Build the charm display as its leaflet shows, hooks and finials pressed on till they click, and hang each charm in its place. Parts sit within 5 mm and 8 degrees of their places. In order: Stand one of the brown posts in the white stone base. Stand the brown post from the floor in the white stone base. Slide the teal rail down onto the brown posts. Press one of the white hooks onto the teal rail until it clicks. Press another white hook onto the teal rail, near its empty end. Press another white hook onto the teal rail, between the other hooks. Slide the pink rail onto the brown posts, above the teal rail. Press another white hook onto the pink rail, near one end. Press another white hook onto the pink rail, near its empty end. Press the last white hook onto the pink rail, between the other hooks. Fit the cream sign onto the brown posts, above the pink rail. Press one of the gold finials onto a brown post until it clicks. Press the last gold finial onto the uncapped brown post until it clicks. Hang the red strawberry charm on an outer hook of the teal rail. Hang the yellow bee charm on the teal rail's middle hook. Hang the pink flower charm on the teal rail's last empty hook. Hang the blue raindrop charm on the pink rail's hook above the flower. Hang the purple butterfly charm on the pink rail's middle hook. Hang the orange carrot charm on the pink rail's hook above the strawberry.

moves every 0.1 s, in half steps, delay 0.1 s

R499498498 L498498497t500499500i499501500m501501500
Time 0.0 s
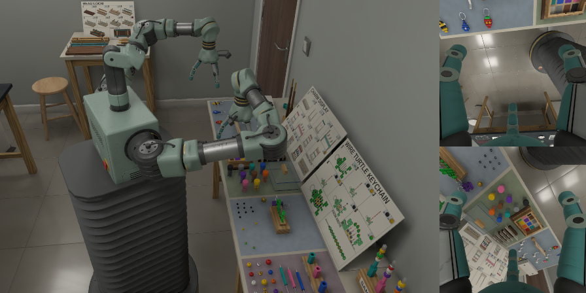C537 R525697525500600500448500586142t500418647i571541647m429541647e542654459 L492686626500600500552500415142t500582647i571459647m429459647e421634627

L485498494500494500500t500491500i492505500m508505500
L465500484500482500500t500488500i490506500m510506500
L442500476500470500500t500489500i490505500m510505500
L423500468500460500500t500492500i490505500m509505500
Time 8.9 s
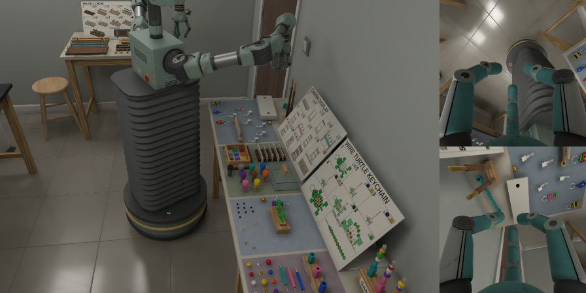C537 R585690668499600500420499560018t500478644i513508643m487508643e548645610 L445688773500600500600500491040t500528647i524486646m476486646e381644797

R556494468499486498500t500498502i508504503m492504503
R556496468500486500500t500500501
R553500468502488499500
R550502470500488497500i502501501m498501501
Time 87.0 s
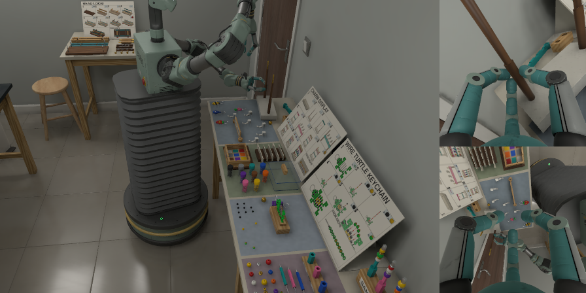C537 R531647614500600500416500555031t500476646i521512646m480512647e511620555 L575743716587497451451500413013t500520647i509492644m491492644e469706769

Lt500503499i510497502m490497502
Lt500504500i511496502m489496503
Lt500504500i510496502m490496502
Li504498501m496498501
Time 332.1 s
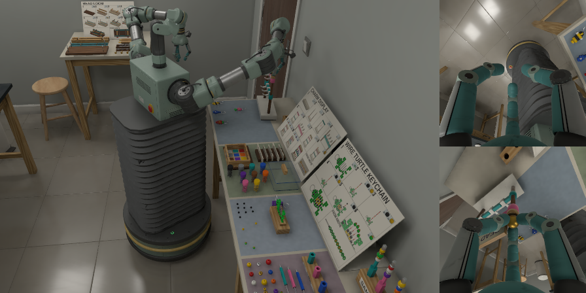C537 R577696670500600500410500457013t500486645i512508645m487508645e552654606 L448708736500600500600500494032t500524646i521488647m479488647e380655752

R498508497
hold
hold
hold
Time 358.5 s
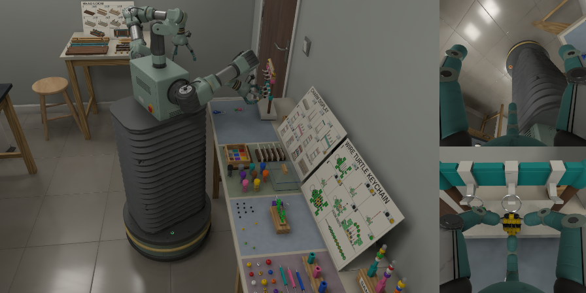C537 R566747691587550501476543413039t500470633i524513633m477512633e539671643 L448708736500600500600500494142t500582646i571459647m429459647e380655752

Rt500496500i504503500m495504500
Rt500498500
Ri502502500
hold
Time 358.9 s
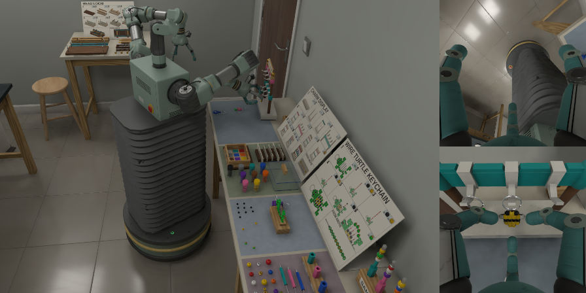C537 R566747691587550501476543413047t500467633i527515633m473516633e539671643 L448708736500600500600500494142t500582646i571459647m429459647e380655752

hold
hold
hold
R480486497
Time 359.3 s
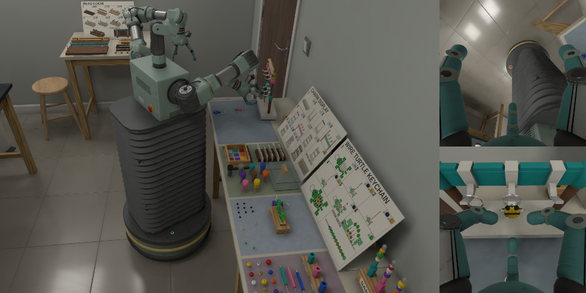C537 R566747691587550501476543413048t500467633i528516633m472516633e539671643 L448708736500600500600500494142t500582646i571459647m429459647e380655752

R463476498
R449468498499498506500
R449468498496498511500
R450468497492496523500
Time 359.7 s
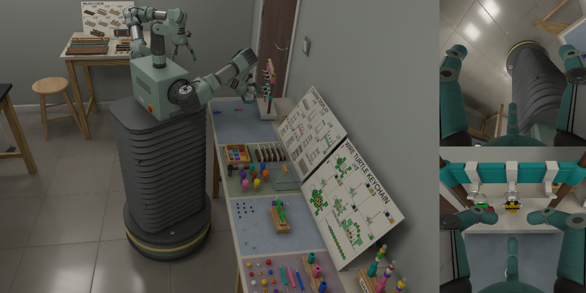C537 R561745691586550501476543413048t500467633i528516633m472516633e537668644 L448708736500600500600500494142t500582646i571459647m429459647e380655752

R452468496490494533500
R450466497488490541500
R448468497488488544500
R448472497489488546500
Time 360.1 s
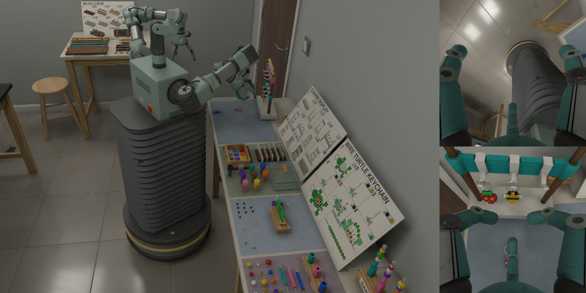C537 R553740691577564501473534410048t500467633i528516633m472516633e538663641 L448708736500600500600500494142t500582646i571459647m429459647e380655752

R445478496489488546500
R445488496490486547500
R448500497490484547500
R456518495492484546500
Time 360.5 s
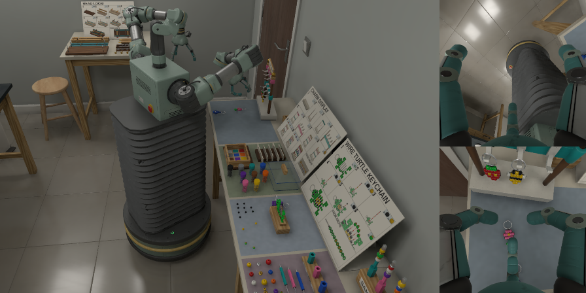C537 R543737691558582501473520406048t500467633i528516633m472516633e542661634 L448708736500600500600500494142t500582646i571459647m429459647e380655752

R468534494492484546500
R480546493494484545500
R490552493495484546500
R496556495496484545500
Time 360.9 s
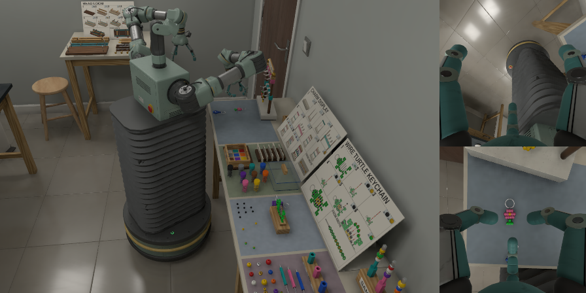C537 R536742690534594500478508403048t500467633i528516633m472516633e547668630 L448708736500600500600500494142t500582646i571459647m429459647e380655752

R501556494498484544500
R502550496500486540500
R502542496500488533500
R502526496501492522500
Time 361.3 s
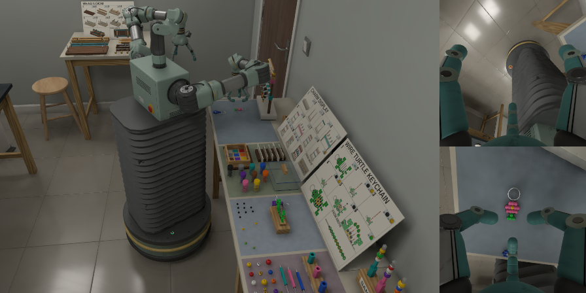C537 R535753690506600500487501401048t500467633i528516633m472516633e553681624 L448708736500600500600500494142t500582646i571459647m429459647e380655752

R500512497
hold
hold
hold
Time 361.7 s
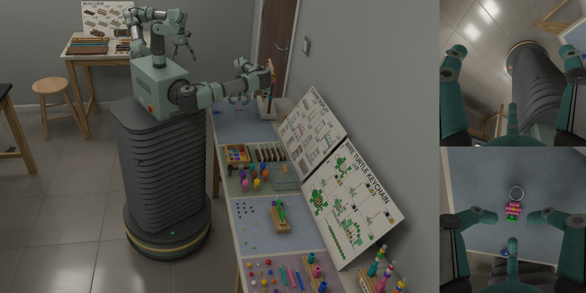C537 R535756690499600500489500401048t500467633i528516633m472516633e554683623 L448708736500600500600500494142t500582646i571459647m429459647e380655752

R499514496500498500500
R501532494500496500500
R501544494
R500542497
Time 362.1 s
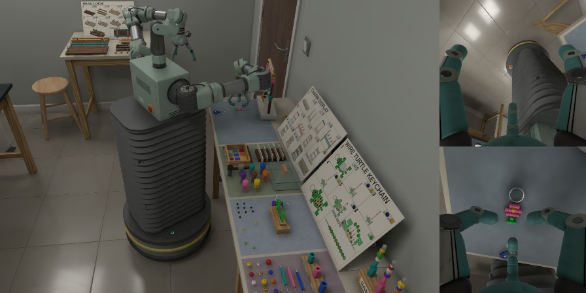C537 R535759689499600500491500400048t500467633i528516633m472516633e554685623 L448708736500600500600500494142t500582646i571459647m429459647e380655752

R499536498
R499532498
R499526496
R499518496
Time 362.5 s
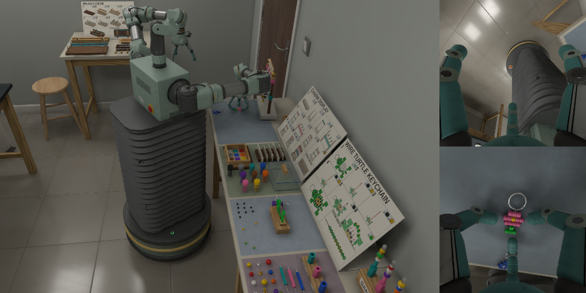C537 R535765689499600500491500400048t500467633i528516633m472516633e554689623 L448708736500600500600500494142t500582646i571459647m429459647e380655752

R500510497
hold
R499500498
Rm501500500
hold
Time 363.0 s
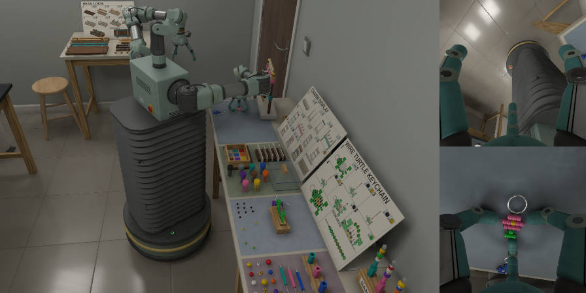C537 R535767689500600500491500400048t500468633i528516632m472516633e554691624 L448708736500600500600500494142t500582646i571459647m429459647e380655752

hold
Rt500505500i496498500m505497500
hold
Ri496498500
Rt500504500i496498500m504497500
Rt500506500i496498500m504497500
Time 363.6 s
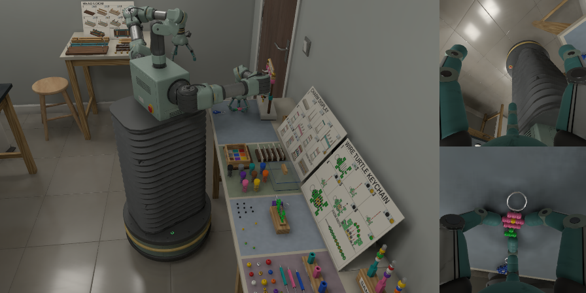C537 R535767689500600500491500400039t500472633i524514632m476514632e554691624 L448708736500600500600500494142t500582646i571459647m429459647e380655752

Rt500501500i499499500m502499500
Rt500501499i498498499m502499499
Rt500502498i496497497m504498497
hold
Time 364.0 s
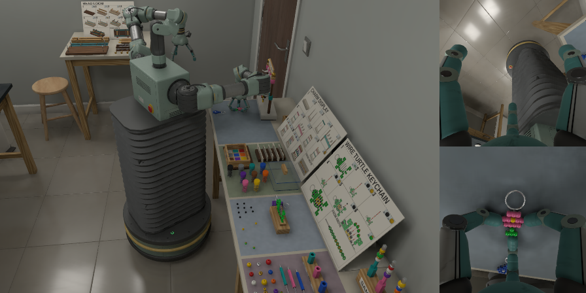C537 R535767689500600500491500400036t500474633i523513633m478513633e554691624 L448708736500600500600500494142t500582646i571459647m429459647e380655752

Rt500504498i495497498
Ri496497499m503498499
hold
hold
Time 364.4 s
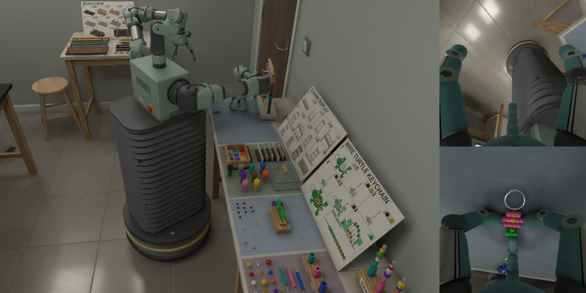C537 R535767689500600500491500400034t500474632i522513632m480512631e554691624 L448708736500600500600500494142t500582646i571459647m429459647e380655752

R500490497
R500482497
R500468497
R499458498500500497500
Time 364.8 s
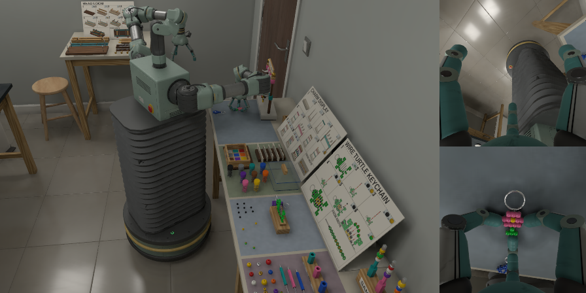C537 R535767689500600500491500400033t500474632i522513632m480512631e554690623 L448708736500600500600500494142t500582646i571459647m429459647e380655752

R498450497502502489500
R498448497502506479500i497496498m501499500
R496446495502510469500
R498442497503512460500
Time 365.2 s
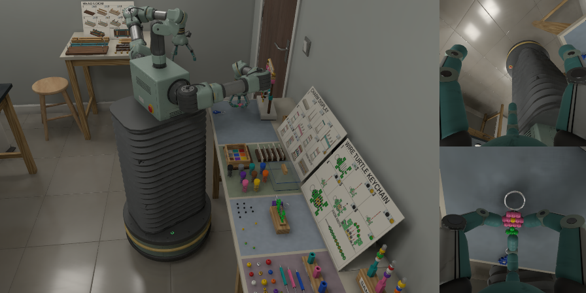C537 R535758689507600501489501401033t500474632i522513632m480511632e553682624 L448708736500600500600500494142t500582646i571459647m429459647e380655752

R498438494502514456500
R501438492504514455500e473438530
R506440488506514455500
R511442484506514455500
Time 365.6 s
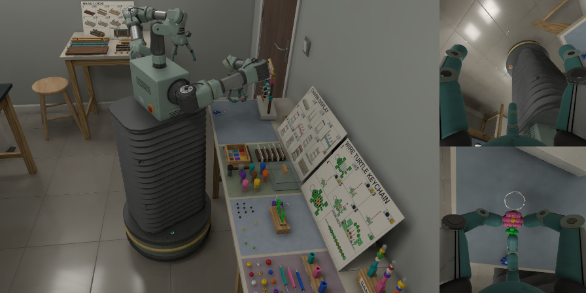C537 R536749689531595501482507402033t500474632i522513632m480511632e549671629 L448708736500600500600500494142t500582646i571459647m429459647e380655752

R518448481508514454500i497495498
R525456476506512455500
R533472470509512456500
R539486466509512456500
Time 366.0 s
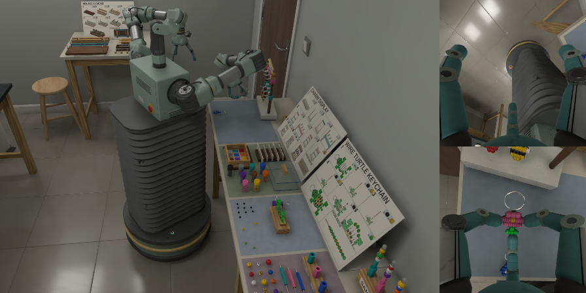C537 R539741686552585502478516404033t500474632i522513632m480511632e545664631 L448708736500600500600500494142t500582646i571459647m429459647e380655752

R544502465511512454500
R546512468511510454500
R547520472511510454500
R549524478510508457500
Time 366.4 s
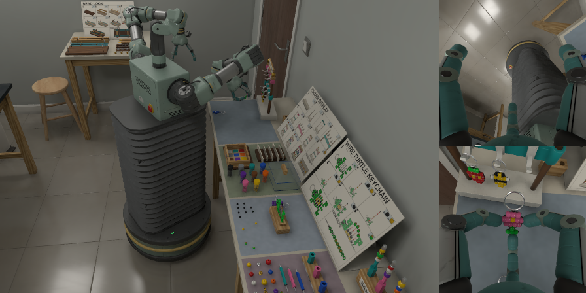C537 R548740681575566503478529407033t500474632i522513632m480511632e541661636 L448708736500600500600500494142t500582646i571459647m429459647e380655752

R548526484511506464500
R546524491508504474500
R532516493
R518508497
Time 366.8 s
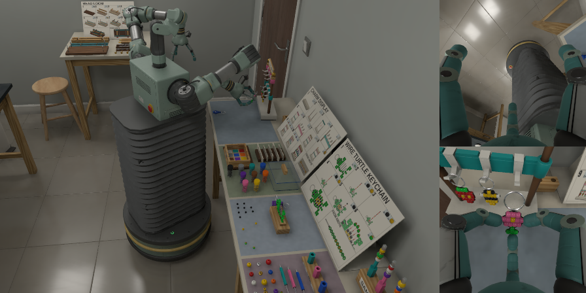C537 R556744679586551504481538410033t500474632i522513632m480511632e539664640 L448708736500600500600500494142t500582646i571459647m429459647e380655752

hold
hold
hold
hold
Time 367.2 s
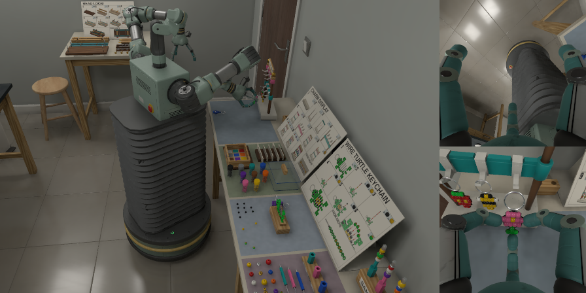C537 R558745679587549503481539410033t500474632i522513632m480511632e539665640 L448708736500600500600500494142t500582646i571459647m429459647e380655752

hold
R508500497502500499500
R516502495
R524504495
R526502495m500501500
R528500497
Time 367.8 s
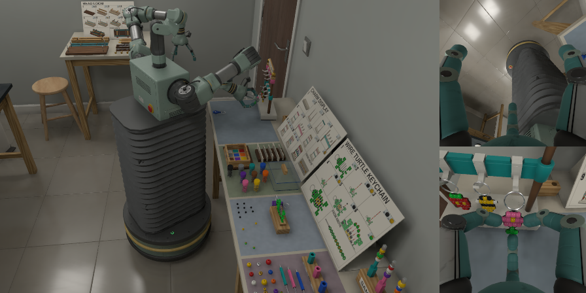C537 R561746679587549504482540410033t500474632i522513632m480511632e540666639 L448708736500600500600500494142t500582646i571459647m429459647e380655752

R528498497
R520498497i497496498m502498498
Rt500503499i497497499m502498499
R504500499i498497499m500499500
